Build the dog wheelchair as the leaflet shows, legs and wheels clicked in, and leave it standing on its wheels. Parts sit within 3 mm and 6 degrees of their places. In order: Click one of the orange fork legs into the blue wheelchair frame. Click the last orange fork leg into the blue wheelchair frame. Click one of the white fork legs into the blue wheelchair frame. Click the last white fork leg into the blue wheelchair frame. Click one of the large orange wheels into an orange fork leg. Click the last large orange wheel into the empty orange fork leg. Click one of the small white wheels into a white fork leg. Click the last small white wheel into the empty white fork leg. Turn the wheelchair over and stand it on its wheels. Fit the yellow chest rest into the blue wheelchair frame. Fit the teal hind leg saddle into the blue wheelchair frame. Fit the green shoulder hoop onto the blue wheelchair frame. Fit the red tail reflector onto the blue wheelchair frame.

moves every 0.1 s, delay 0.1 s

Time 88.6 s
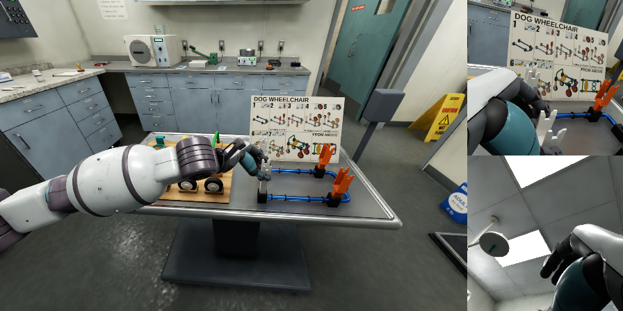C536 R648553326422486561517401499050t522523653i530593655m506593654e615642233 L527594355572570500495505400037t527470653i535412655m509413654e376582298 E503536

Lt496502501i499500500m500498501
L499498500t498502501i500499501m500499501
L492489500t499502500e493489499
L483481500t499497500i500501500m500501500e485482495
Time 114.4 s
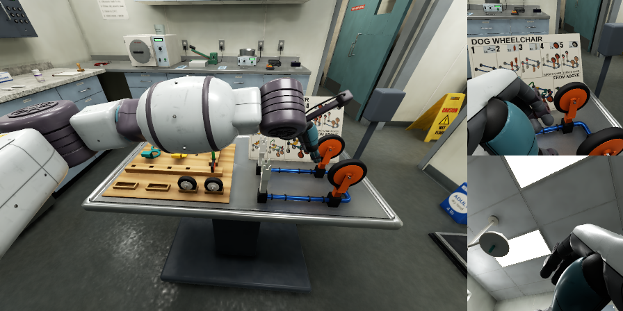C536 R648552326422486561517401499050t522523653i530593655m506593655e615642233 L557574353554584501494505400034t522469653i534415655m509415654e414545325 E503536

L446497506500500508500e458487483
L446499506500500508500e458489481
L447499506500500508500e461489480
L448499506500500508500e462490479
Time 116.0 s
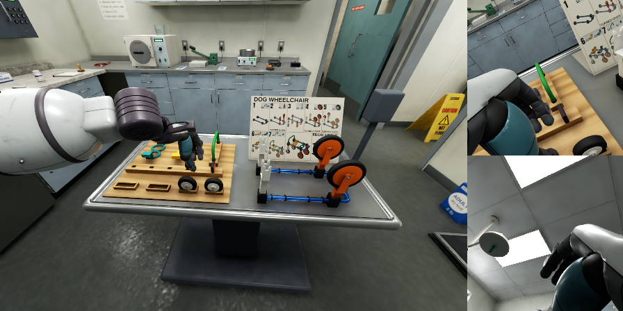C536 R648553326422486561517401499050t522523653i530593655m506593655e614642233 L468592363514599504494505400034t522469653i534415655m509415654e354542285 E503536

L475517503500499504500e490502487
L487509501
hold
hold
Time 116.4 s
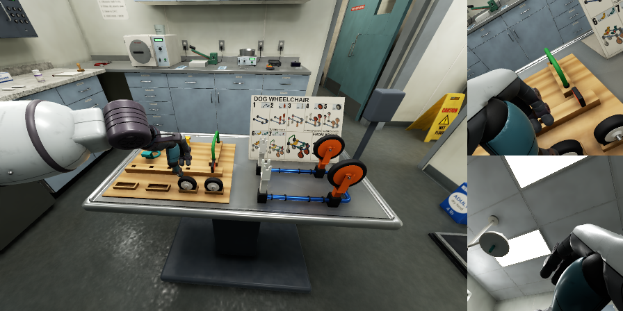C536 R648553326422486561517401499050t522523653i530593655m506593654e615642233 L458597365509599504494505400034t522469653i534415655m509415654e350543279 E503536

hold
L501509500
L501518500501500500500
L501523501
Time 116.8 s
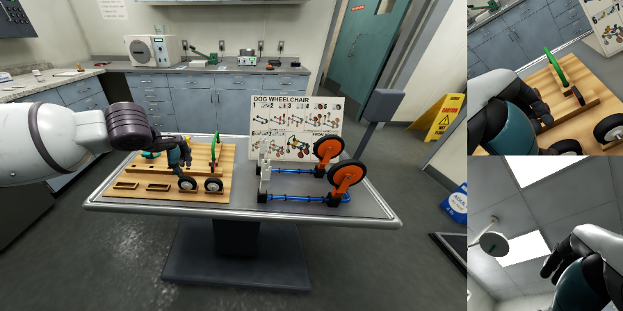C536 R648553326422486561517401499050t522523653i530593655m506593655e615642233 L458600365509599504494505400034t522469653i534415655m509415654e350544279 E503536

L501523501t500499501i500502500m500501501
L502521501t500496501i500506500m500504501
L502517501t500492500i500509500m500508500e503504503
L501510501t500489500i500506500m500510500
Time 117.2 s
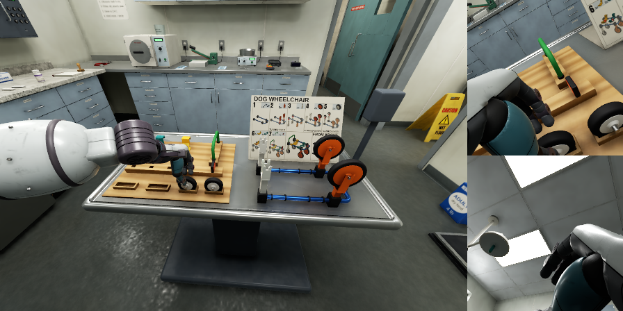C536 R648553326422486561517401499050t522523653i530593655m506593655e615642233 L459609365509599505494505400029t522467654i534418655m509417655e350548279 E503536

Lt500495500i500506500m500506500
Lt500496500i500504500m500505500
Lt500495498i499503499m499503498
Lt502481494i498508497m499508496
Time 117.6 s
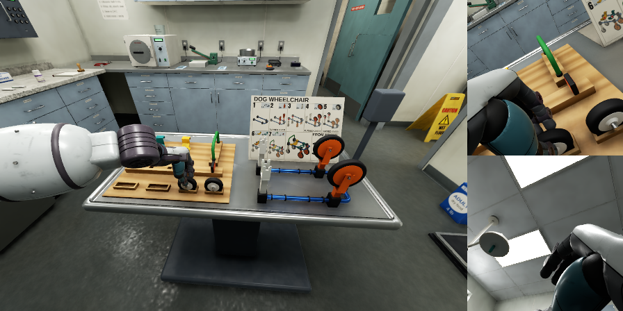C536 R648553326422486561517401499050t522523653i530593655m506593655e615642233 L459611365509599505494506400016t522461654i534425655m509425655e351549280 E503536

Lt503470488i497513495m499513493
Lt504467486i498516494m499515493
L500498500i498517494m499516493
L500489500t503469487
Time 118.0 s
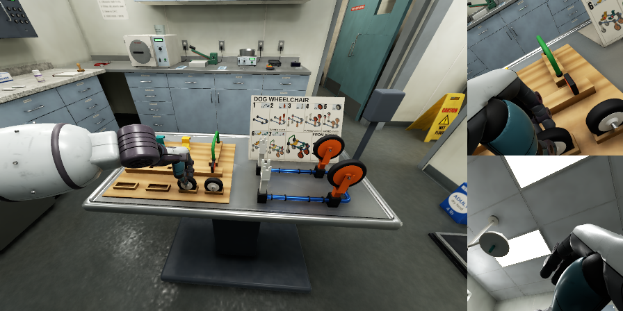C536 R648553326422486561517401499050t522523653i530593655m506593655e615642233 L459611365509599505494506400012t522457652i534425654m509425654e351549280 E503536

L501479500
L505472501
L509467503
L516460507e512482516
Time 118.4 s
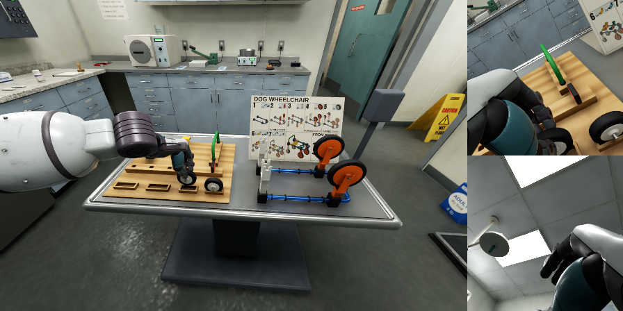C536 R648553326422486561517401499050t522523653i530593655m506593655e615642233 L461601366509599505494506400012t522457652i534426654m510425654e351546280 E503536

L522456508e515479520
L525453509e518479522
L525453509e521480523
L526454510e524479524
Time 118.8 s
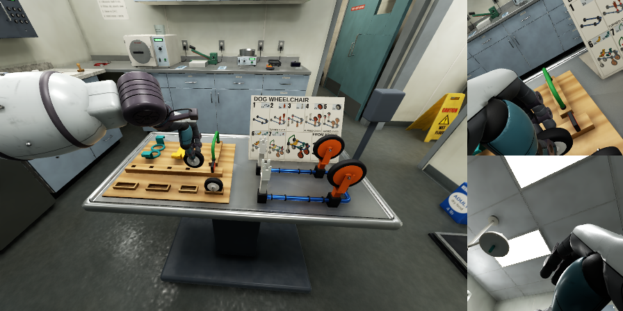C536 R648553326422486561517401499050t522523653i530593655m506593655e615642233 L470582369509599505494506400012t522457652i534426654m510425654e357538288 E503536

L530457511e527477525
L536463513500501500500
L541471515
L545481518
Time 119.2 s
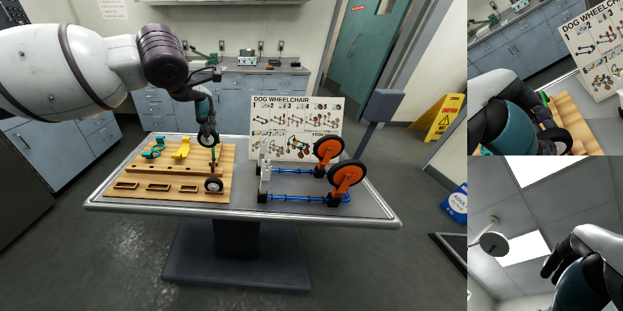C536 R648553326422486561517401499050t522523653i530593655m506593655e615642233 L484565374509599505494505400011t522457652i534426654m510425654e368529299 E503536

L548490519e543488530
L550496519
L550498519
L550499519e546497524
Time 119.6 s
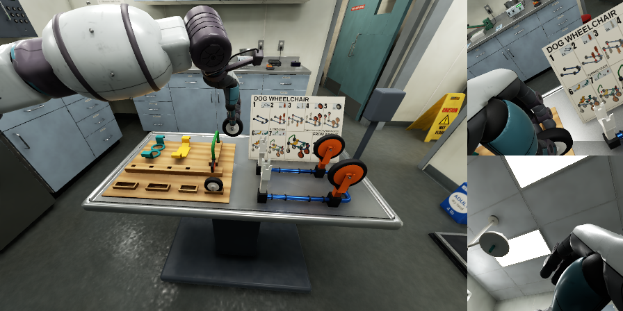C536 R648552326422486561517401499050t522523653i530593655m506593655e615642233 L505560382509600504493505400011t522457652i534426654m510425654e387524312 E503536

L550501519e549495522
L549501518e548495519
L545504516
L528511511
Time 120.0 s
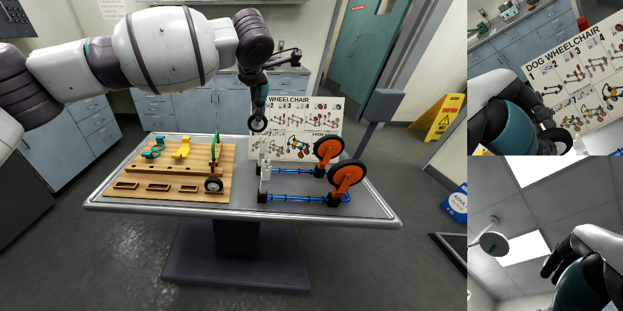C536 R648553326422486561517401499050t522523653i530593655m506593655e615642233 L526560390509600504493505400011t522457652i534426654m510425654e408522322 E503536

L511516505
L500513501
hold
hold
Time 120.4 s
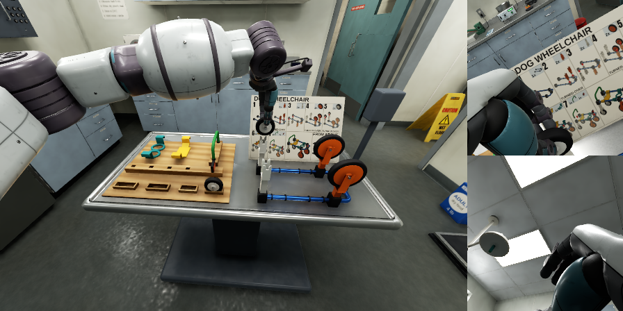C536 R648552326422486561517401499050t522523653i530593655m506593655e615642233 L531565392509599505494505400011t522457652i534426654m510425654e416525324 E503536

hold
L500504501501500500500
L500508501
L500515500
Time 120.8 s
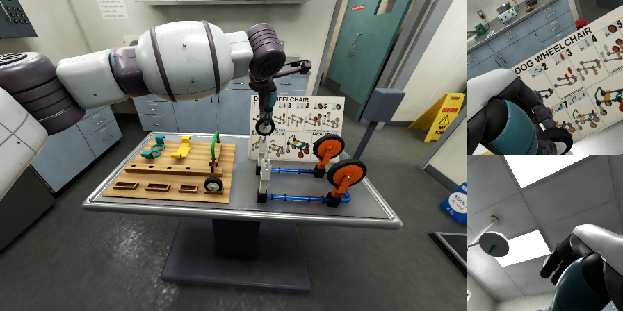C536 R648553326422486561517401499050t522523653i530593655m506593655e615642233 L531566392509599506493506400011t522457652i534426654m510425654e415526325 E503536

L500520500e497508500
L500522500e497508500
L500519500e497509500
L500518499e497509500
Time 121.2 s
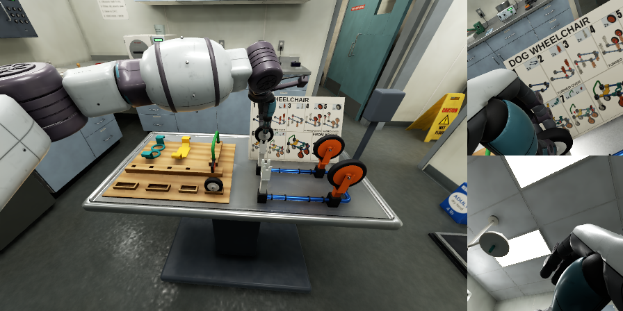C536 R648553326422486561517401499050t522523653i530593655m506593654e615642233 L531575392509599506493506400011t522457652i534426654m510425654e414529325 E503536

L500515500
L500515500
L500515500
L500517500
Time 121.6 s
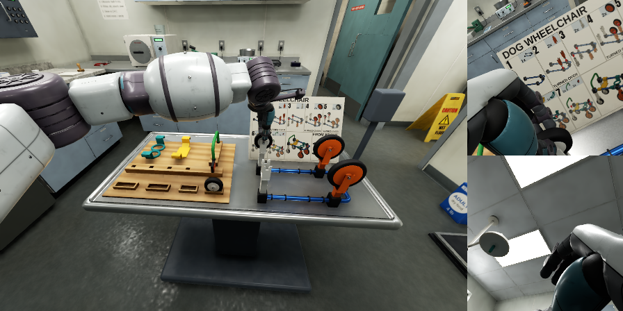C536 R648553326422486561517401499050t522523653i530593655m506593655e615642233 L531581392509599506493507400011t522457652i534426654m510425654e414533325 E503536

L500523500
L500523501
L500523501
hold
hold
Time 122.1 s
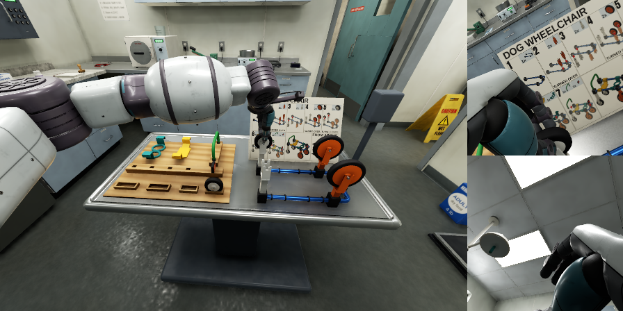C536 R648553326422486561517401499050t522523653i530593655m506593655e615642234 L532581393510599507493508401011t522457652i534425654m510425653e414535326 E503536

L500517501499500501500t502477492i497512496m498512496e499504500
L500511501t501492498i499504499m499504499e500500500
L500507500499500500500t500501500i501500500m501500500e500500500
L500503500i501500500m501500500e500500500
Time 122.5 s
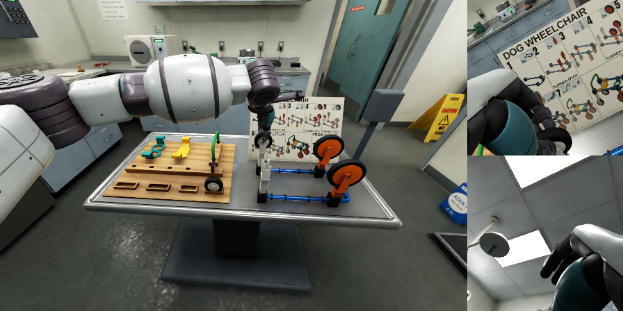C536 R648553326422486561517401499050t522523653i530593655m506593655e615642233 L531581393510599507493508401013t521458652i534425655m509425654e414534326 E503536

L500502500500500500500
L501502500t500499500i499500500m500499500
Lt500501500i499497500m500497500
Lt500505500i499493500m500493500
